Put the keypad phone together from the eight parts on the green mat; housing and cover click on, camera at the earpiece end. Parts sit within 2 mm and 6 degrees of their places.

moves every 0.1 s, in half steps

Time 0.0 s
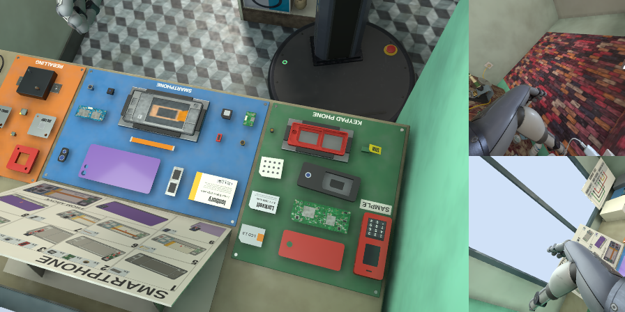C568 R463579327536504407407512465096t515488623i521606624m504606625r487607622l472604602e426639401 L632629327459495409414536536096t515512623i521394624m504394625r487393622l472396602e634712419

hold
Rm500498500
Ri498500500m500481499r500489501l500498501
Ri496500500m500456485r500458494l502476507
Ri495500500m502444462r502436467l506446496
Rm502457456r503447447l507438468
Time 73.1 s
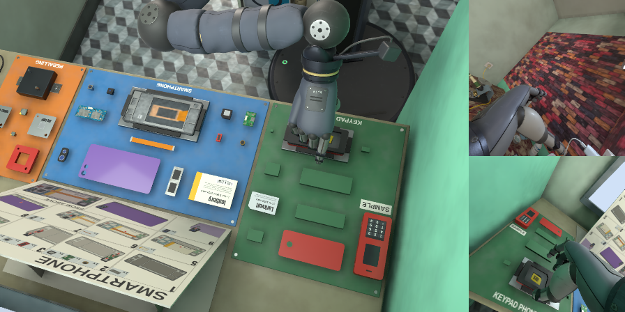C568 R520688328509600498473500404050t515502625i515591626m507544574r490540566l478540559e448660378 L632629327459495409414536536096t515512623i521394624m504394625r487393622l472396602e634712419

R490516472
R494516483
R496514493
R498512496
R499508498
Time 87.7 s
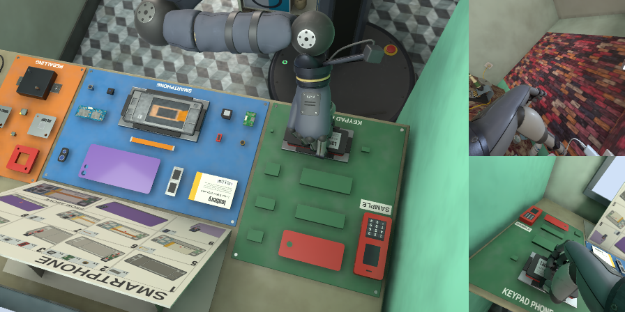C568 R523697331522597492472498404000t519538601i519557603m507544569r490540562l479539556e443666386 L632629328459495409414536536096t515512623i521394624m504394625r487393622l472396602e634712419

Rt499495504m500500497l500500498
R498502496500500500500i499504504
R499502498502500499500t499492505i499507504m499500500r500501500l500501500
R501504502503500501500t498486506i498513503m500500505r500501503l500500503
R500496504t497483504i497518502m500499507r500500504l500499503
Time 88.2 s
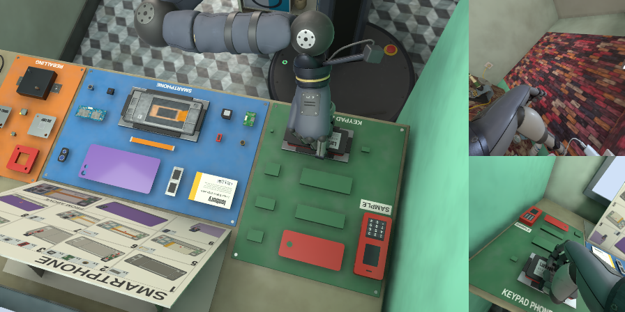C568 R523696331522597493472499404004t518534604i519561605m506544567r491540560l479540554e444666385 L632629327459495409414536536096t515512623i521394624m504394625r487393622l472396602e634712418

R499484503503502501500t497483504i497518502m500500507r500499503l500498503
R500476500t496484502i498511500r500500502l500499502
R500468496t498492500i499504500r500500502
R495472478t500497499i500501500m500500501l500500501
R491478453r499500502l500501501
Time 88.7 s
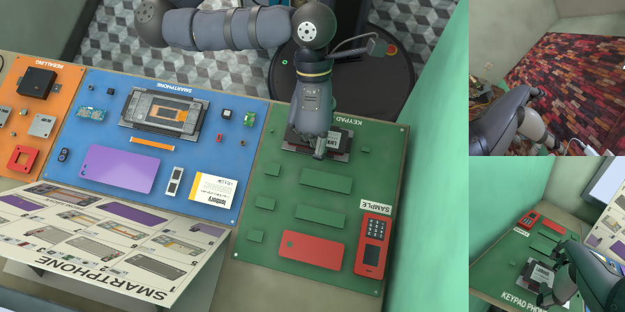C568 R522691330522597494472500404032t514514608i516579607m506544574r491540564l479538558e444663383 L632629327459495409414536536096t515512623i521394624m504394625r487393622l472396602e634712418

R488488432t501501499
R484494416t501501500l500501501
R481498411499500498500r500501501e513486482
R483500410
R483500410
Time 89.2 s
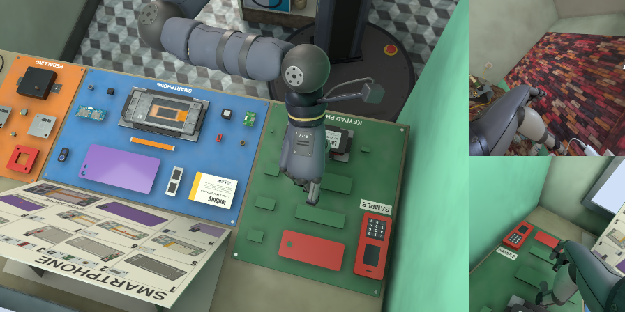C568 R518688307523597494472501404031t516516607i516579607m506544574r490540566l478539559e448661378 L632629327459495409414536536096t515512623i521394624m504394625r487393622l472396602e634712418

R483500410
R482502408
R481504411
R485516427
R489530445
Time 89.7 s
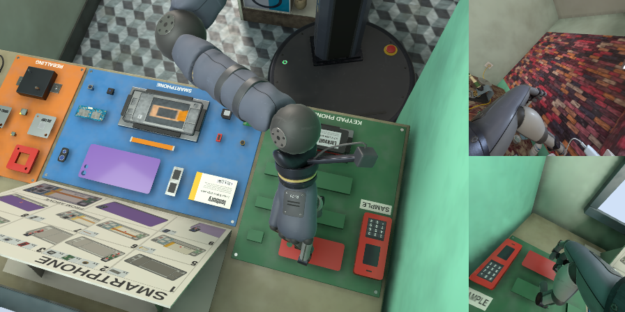C568 R513690283523597494472501404031t516516607i516579607m506544574r490540566l478539559e458660371 L632629327459496409414536536096t515512623i521394624m504394625r487393622l472396602e634712418

R494534467497500499500
R497530486
R498520496
R498512501
R501506502
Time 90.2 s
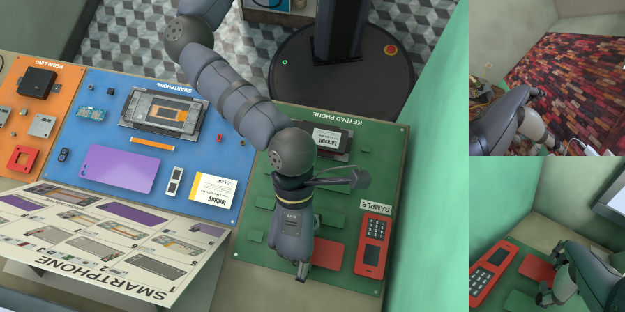C568 R512696278523597493472500404031t516516607i516579607m506544574r490540566l478539559e460662370 L632629327459495409414536536096t515512623i521394624m504394625r487393622l472396602e634712418

hold
hold
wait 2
R500508500
R502514499e500498500
R502514499
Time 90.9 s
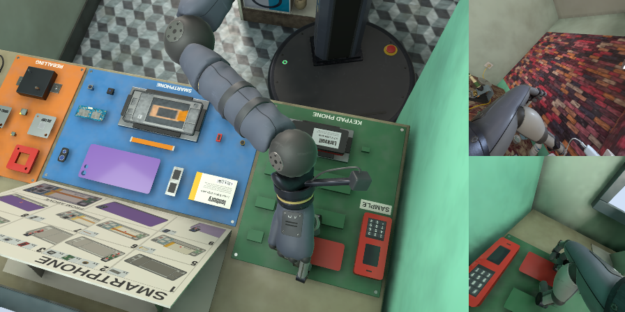C568 R512699279523597493472500404031t516516607i516579607m506544574r490540566l478539559e460662370 L632629327459495409414536536096t515512623i521394624m504394625r487393622l472396602e634712419

R499506498
hold
hold
Rt500503499i500495500
Rt501504499
Rt501505499i501495500
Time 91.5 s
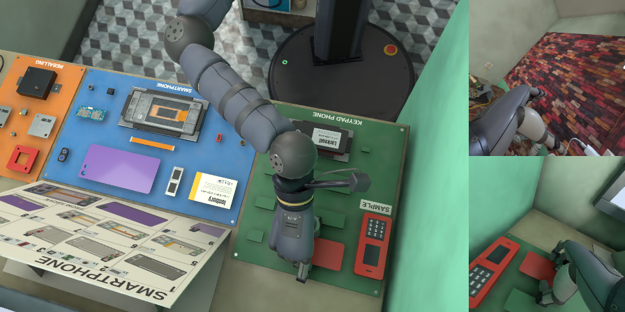C568 R512699278523597493472500404027t516517607i516576608m506544574r490540566l478539559e460662370 L632629327459495409414536536096t515512623i521394624m504394625r487393622l472396602e634712419

Rt500501500i500499500
Rt500503499i501497499m500500498r500500498l501500499
Ri500497499m500500497r500500497l501500498
Rm500500497l501500497
Rm500500497r500500497
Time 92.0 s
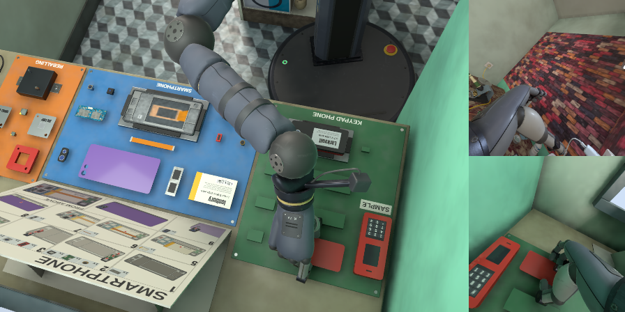C568 R512699278523597493472500404027t517518607i516577608m506544571r490540563l479539556e460662370 L632629327459495409414536536096t515512623i521394624m504394625r487393622l472396602e634712419

hold
Rt499502500m500500498r500501498l500501499
hold
hold
R500496500
R501490502
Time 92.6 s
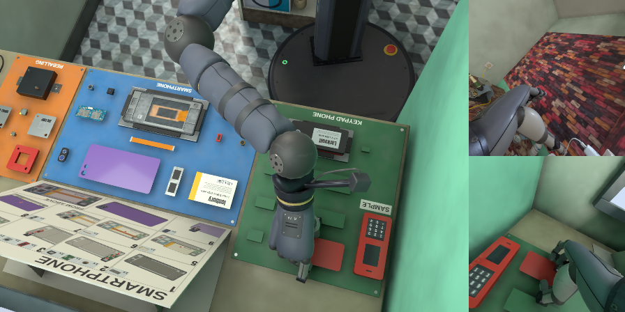C568 R512699278523597493472500404027t516518607i516576608m506544569r490541561l479540555e460662370 L632629327459495409414536536096t515512623i521394624m504394625r487393622l472396602e634712419

R501478502
R499470503
R502460517
R505456536
R507466562500498500500
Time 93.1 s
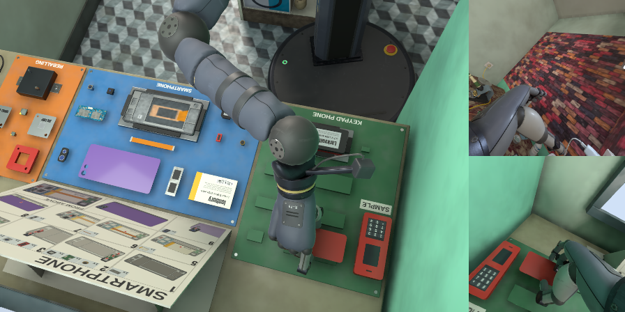C568 R513690282523597493472500404027t516518607i516576608m506544569r490541561l479540555e458660371 L632629327459495409414536536096t515512623i521394624m504394625r487393622l472396602e634712419

R509484583
R511496591
R511500591e460502532
R512502593e464498530
R512502593503498501500
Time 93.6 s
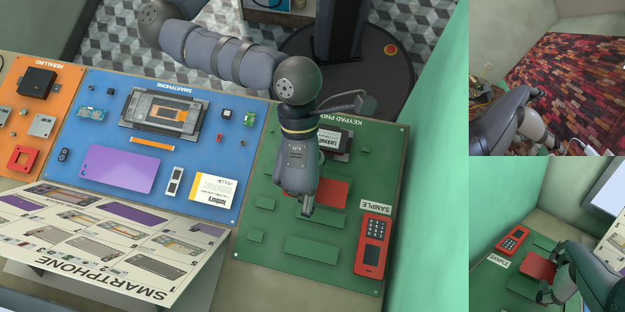C568 R516688306523597493472499404027t516518607i516576608m506544569r490541561l479540555e447661380 L632629327459495409414536536096t515512623i521394624m504394625r487393622l472396602e634712419

R512502593
R511502591
R509506579
R508514563
R508520546
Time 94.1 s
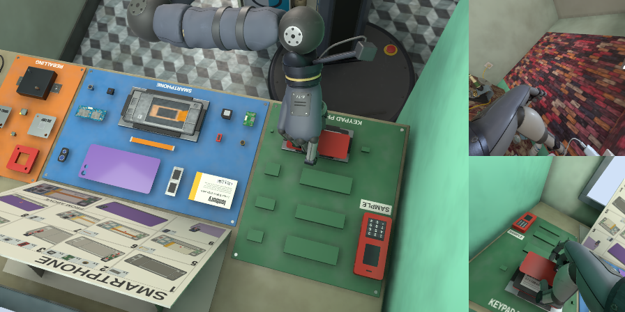C568 R518689329523597493473500404027t516518607i516576608m506544569r490541561l479540555e441662386 L632629327459495409414536536096t515512623i521394624m504394625r487393622l472396602e634712419

R503524528
R500522513
R501516506
R501508502
R502504499
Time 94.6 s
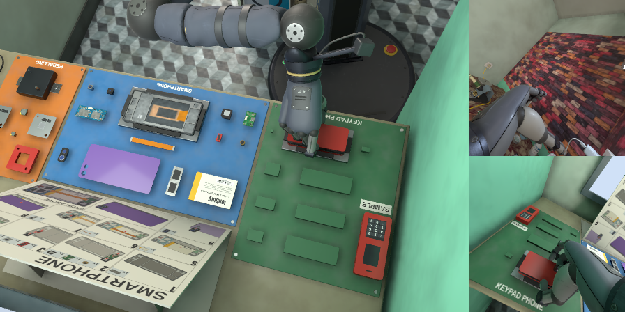C568 R519694333523597494473500404027t516518607i516576608m506544569r490541561l479540555e440664388 L632629327459495409414536536096t515512623i521394624m504394625r487393622l472396602e634712419

hold
hold
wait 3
R500502500
R499504498499502498500
R497504499498502496500
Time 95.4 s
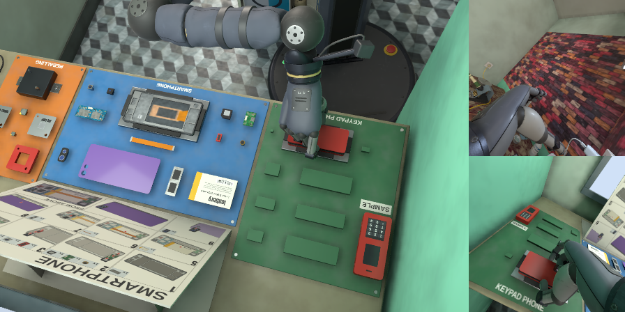C568 R519695332524597493472500404027t516518607i516576608m506544569r490541561l479540555e440665389 L632629327459495409414536536096t515512623i521394624m504394625r487393622l472396602e634712419

R498502501
hold
R500500500
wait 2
Rt500501500i500498500
Rt499500500i500499500
Rt500498500i500502500
Ri500503500
Rm500500501r500500501
Rt500499500i500501500m500500503r500500502l500500502
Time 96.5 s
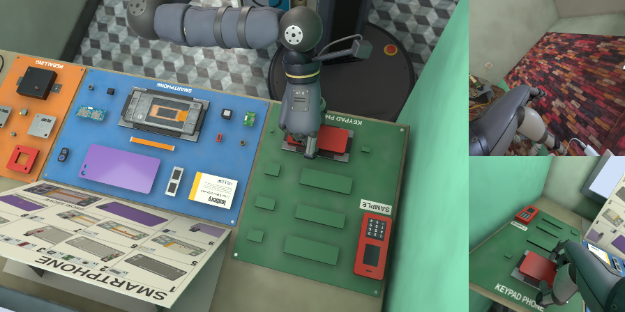C568 R519695332524597493472500404030t516516607i516578608m506544569r490541561l479540555e440665389 L632629327459495409414536536096t515512623i521394624m504394625r487393622l472396602e634712419

R500498500m500500504l500499503
R500496500r500500502
R500494500m500500502r500500502l500499502e498492496
Re498492496
Rm500500501r500500502
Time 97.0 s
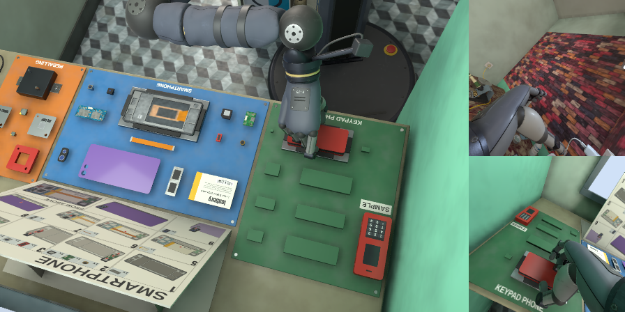C568 R519694332524597493472500404030t516515607i516579608m506543573r490541564l478539559e439664389 L632629327459495409414536536096t515512623i521394624m504394625r487393622l472396602e634712418

Rr500499501
Rl501500501
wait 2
Rt501508499i501492500
Rt500503499i500497499
Rt501512497i502488496m500500498r500501498l500500498
Rt500502500i500495500m500500501r500500501l499500500
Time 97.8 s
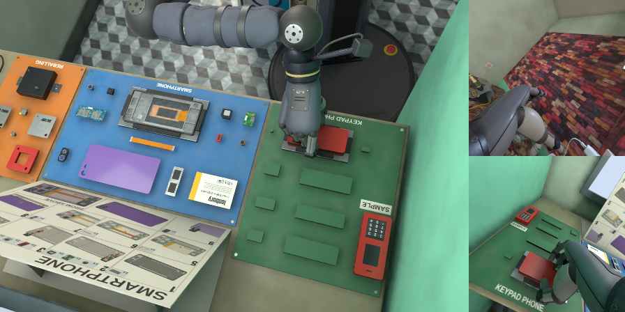C568 R519694332524597493472500404022t516521606i517573607m506544574r490540565l479539559e439664389 L632629327459495409414536536096t515512623i521394624m504394625r487393622l472396602e634712418

Rm500500501r500500501l500500501
Rt500499501l500500501
Rt501502500
Rt501508498i502491497m500500498r500500498l500500498
Rt500502500i500499500m499500500r499500500l501500500
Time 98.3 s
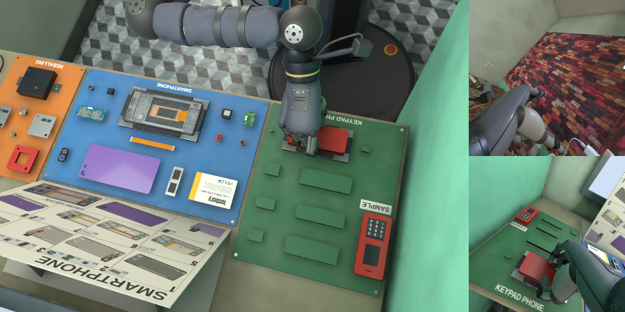C568 R519694332524597493472500404015t517526606i517567607m506543574r490540566l479539560e439664389 L632629327459495409414536536096t515512623i521394624m504394625r487393622l472396602e634712418

Ri500501500m499500500
Rm500500501r500500501l500500501
hold
hold
R500506500
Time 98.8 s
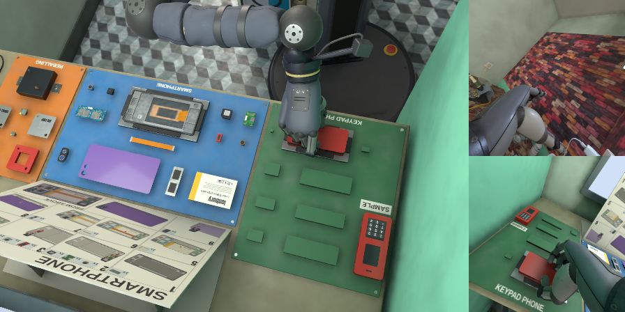C568 R519694332524597493472500404015t517526606i517568607m506543574r490540566l478539560e439664389 L632629327459495409414536536096t515512623i521394624m504394625r487393622l472396602e634712418

R500514500
R500522500
R500530500
R500538500
R499544498t500498503
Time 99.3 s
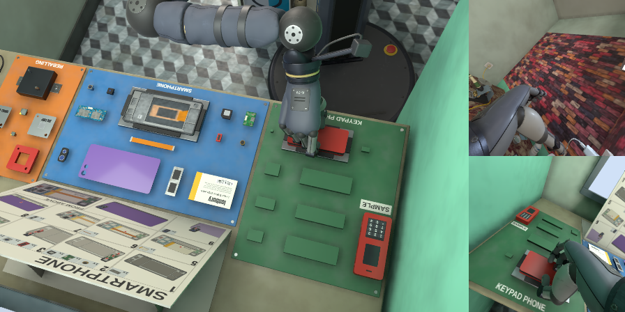C568 R519696332525596491473498404015t517527603i517569606m506543574r490540566l478539560e439665390 L632629328459495409414536536096t515512623i521394624m504394625r487393622l472396602e634712418

R499548498t500500502
Rt500504502i500495500m500500497r500500497l501501498
R499548498t501508500i501490498
Rt501512499i502486496m500500497r500500497l501500497
R498548501i502488498m500500497r500500497l501500497
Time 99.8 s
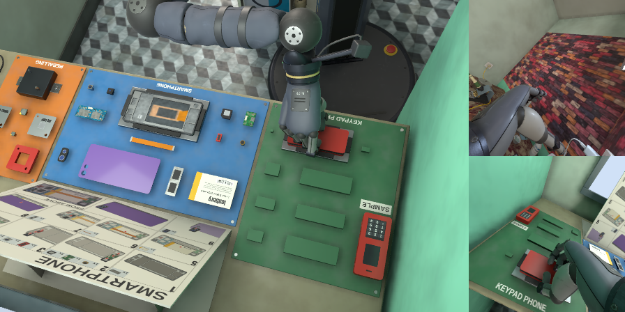C568 R519697333525596491473498404004t519533600i519561602m506543571r490540563l479539557e439665390 L632629328459495409414536536096t515512623i521394624m504394625r487393622l472396602e634712418

R497546499t500506503i501495501m500500497r500500497
Rt499500505i499501504m500500497r500500497l500500498
R498546496t498497506i498503505m500500497r500500497l500500498
R498548496t498495506i498504505m500500497l500500498
Rt498494506i498506505m500500497r500501497l500501498
Rt498493507i498506506m500501498r500501499
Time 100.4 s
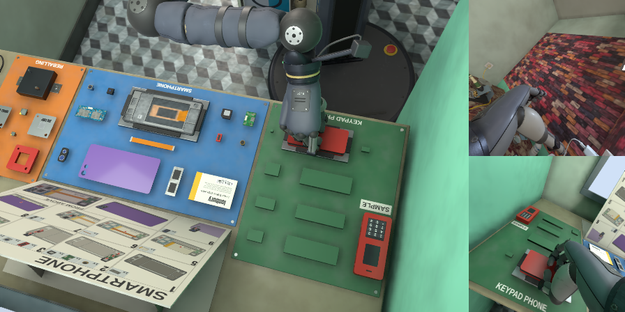C568 R519697332525596490473497404002t519535599i519559601m506544565r491540558l479540553e439666390 L633629329459495409414536536096t515512623i521394624m504394625r487393622l472396602e634712418

Rt498493507i498507506m500501500r499502500
Rt498493507i498508506m500500502r499501502l500500501
R497540499t498492508m500500503
R497524499t497487512i498513510m500498503r500499503l501499502
R497508499t497480515i496522515m500498504r500498504l501498503
R497490499t496475516i496524515m500498504l501498503
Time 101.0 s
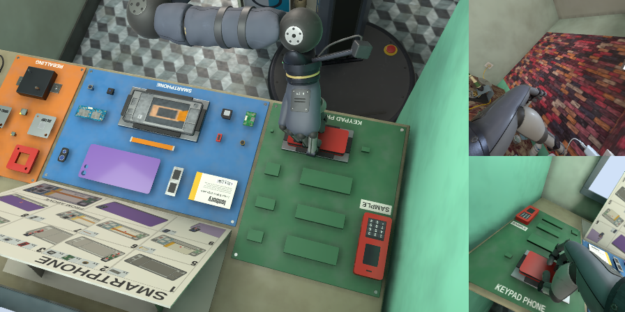C568 R519695332524597492472499404007t518532606i518565608m506543569r490540561l479539555e439665389 L632629328459495409414536536096t515512623i521394624m504394625r487393622l472396602e634712418

R501482502t497476511i497524511m500501506r500499503l500499503
R501480502t496476506i498522506r500500502
R500468500t495484502i499507501r500500502
R500448500t497497501i500498500l500500501
R501432502t499505500i500495499r500501501l500501501e504470482
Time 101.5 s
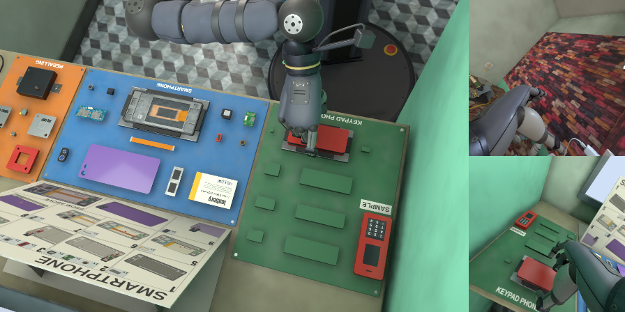C568 R519686332524597493472500404049t513502617i514589619m506543575r490539565l479538558e440662387 L632629327459495409414536536096t515512623i521394624m504394625r487393622l472396602e634712418

R496418502t503506499r500501501e502460481
R480420508
R455436521
R435460531
R423482538
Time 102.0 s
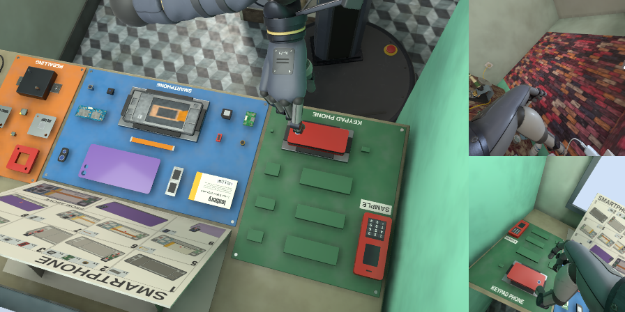C568 R510668336524597493472500404041t515508617i515586618m506544575r490540566l478539559e434652390 L632629327459495409414536536096t515512623i521394624m504394625r487393622l472396602e634712419

R424496537
R435502531
R451504523
R465504516
R478504509
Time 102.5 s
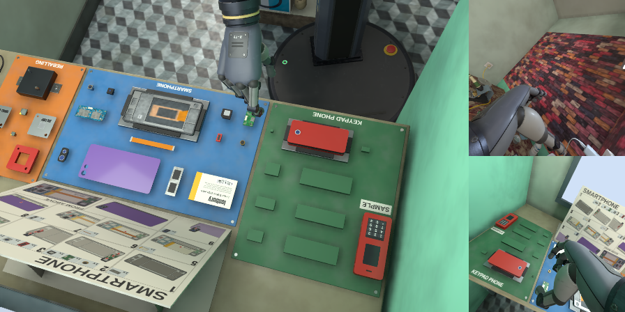C568 R494668344524597493472500404041t515508617i515586618m506544575r490540566l478539559e422644412 L632629327459495409414536536096t515512623i521394624m504394625r487393622l472396602e634712419

R488504504
R496504502
R498504501
hold
R500500500
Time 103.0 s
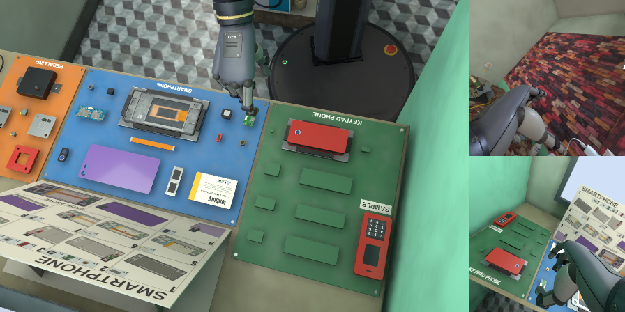C568 R492669345524597493472500404041t515508617i515586618m506544575r490540566l478539559e421643415 L632629327459495409414536536096t515512623i521394624m504394625r487393622l472396602e634712419

hold
hold
hold
hold
hold
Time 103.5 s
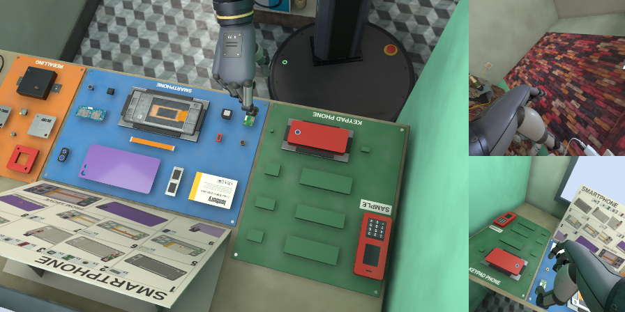C568 R492669345524597493472500404041t515508617i515586618m506544575r490540566l478539559e421643415 L632629327459495409414536536096t515512623i521394624m504394625r487393622l472396602e634712419

hold
hold
hold
hold
hold
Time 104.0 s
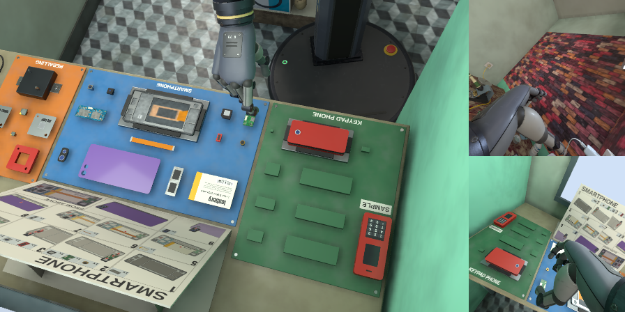C568 R492669345524597493472500404041t515508617i515586618m506544575r490540566l478539559e421643415 L632629327459495409414536536096t515512623i521394624m504394625r487393622l472396602e634712419

done
